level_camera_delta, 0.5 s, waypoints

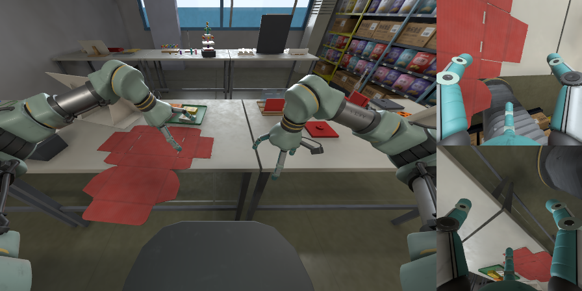R 197 381 350, -3 99 12, -95 1 -32, 137, tips 0 -78 147, 66 38 147, -66 38 147. L -156 342 447, 35 90 27, 69 -44 57, 137, tips 0 77 147, 66 -38 147, -66 -38 147. Base. Head 0 42. Camera 508, 0 68 73, 100 0 0

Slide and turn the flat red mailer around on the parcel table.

R400515543511475501502t500499500i501501499m499501499 L394516573513446464503t500501500i502499499m498499499 B500500500
